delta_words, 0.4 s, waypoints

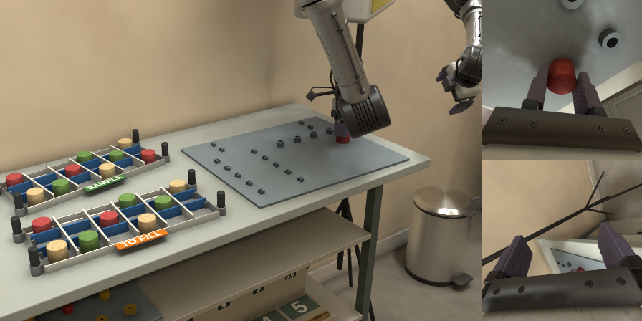R 585 485 1508, -7 69 72, 23 71 -67, 94. L 298 598 1525, 0 100 0, 45 0 89, 37. Base. Camera 644, 0 42 91, 100 0 0

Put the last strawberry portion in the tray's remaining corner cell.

L left 12 up 37 near 13 close 4 B500500500
